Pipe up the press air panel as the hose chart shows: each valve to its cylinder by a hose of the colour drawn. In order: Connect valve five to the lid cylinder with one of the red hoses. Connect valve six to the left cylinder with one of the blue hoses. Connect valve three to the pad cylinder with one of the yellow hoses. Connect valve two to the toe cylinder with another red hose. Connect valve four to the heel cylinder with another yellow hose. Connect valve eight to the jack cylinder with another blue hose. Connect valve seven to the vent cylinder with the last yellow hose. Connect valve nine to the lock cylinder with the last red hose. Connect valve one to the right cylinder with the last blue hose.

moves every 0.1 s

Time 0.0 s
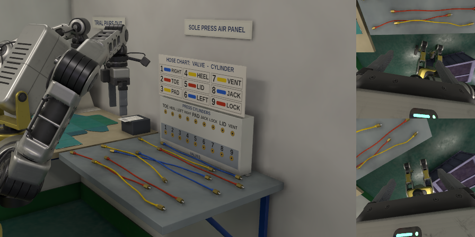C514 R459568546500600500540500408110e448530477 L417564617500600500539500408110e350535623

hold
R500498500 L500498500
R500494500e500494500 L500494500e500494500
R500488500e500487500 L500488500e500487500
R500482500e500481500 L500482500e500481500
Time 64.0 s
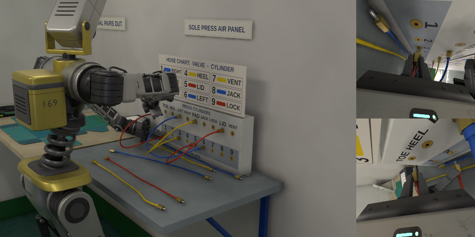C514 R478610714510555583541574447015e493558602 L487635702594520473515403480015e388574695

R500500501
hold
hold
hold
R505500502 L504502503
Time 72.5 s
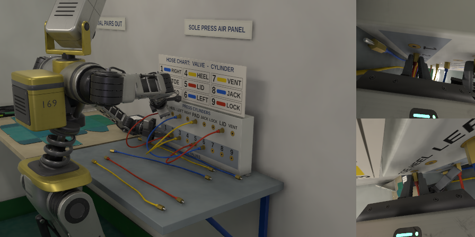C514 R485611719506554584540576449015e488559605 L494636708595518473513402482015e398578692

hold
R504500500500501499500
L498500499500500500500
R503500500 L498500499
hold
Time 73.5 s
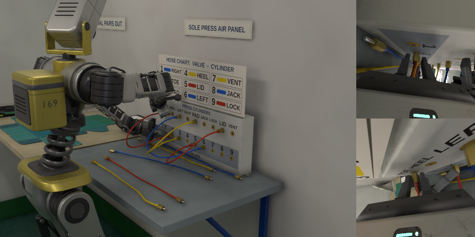C514 R485611719508555583541574447024e488559605 L494636707594519473514403480030e397577692

R494501497
R490502495501501499500
R489502494501502499500
R491502495
R495501497500501500500
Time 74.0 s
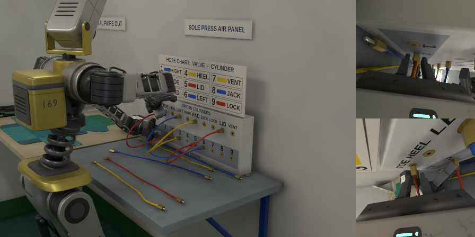C514 R481612717510554584541574447024e490559604 L494636707594519473514403480030e397577692

hold
R499500500
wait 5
R500499500
hold
hold
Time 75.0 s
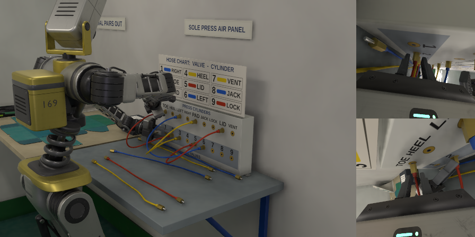C514 R480611717510554584541574447024e490559604 L494636707594519473514403480030e397577692

hold
R499501501502503498500
R499502501503506496500
R498502501503504497500
hold
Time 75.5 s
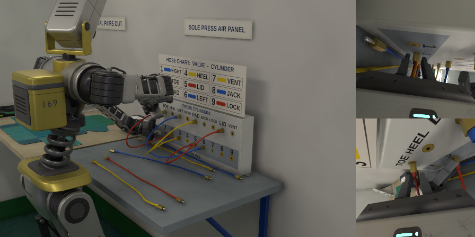C514 R480612717517551585541574447024e488561604 L494636707594519473514403480030e397577692

hold
hold
R499500500500500500476
hold
hold
R500500500
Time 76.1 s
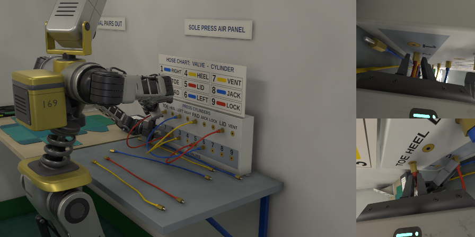C514 R480612717517550585541575448009e488561604 L494636707594519473514403480030e397577692

R502501501498499501500
R506499502497496503500
R511498504497496502500
R515498506497499498500
R518498508501503498500
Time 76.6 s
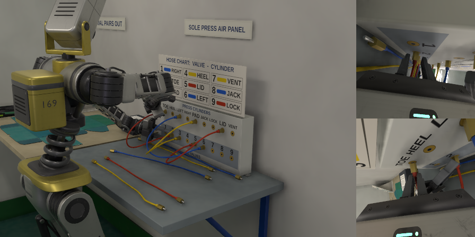C514 R480612717510555583542573446009e488559605 L493635707594519473514403480030e397577692

R520498509507504502500
R521498509507503501500
R522498509499503495500
hold
R522498509504504499500
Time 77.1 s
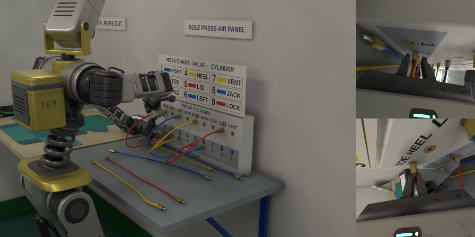C514 R480612717510555583541574446009e487559605 L493635707594519473514403480030e397577692

R517498507507502502500
R509499502501501500500
R505499500497501497500
R504499500
R504499500499501498500
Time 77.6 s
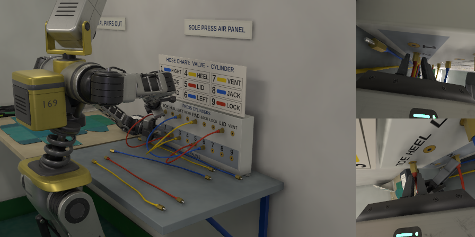C514 R480612717509554584541575448009e489558604 L494636707594519473514403480030e397577693

hold
hold
hold
R504499500500501499521
hold
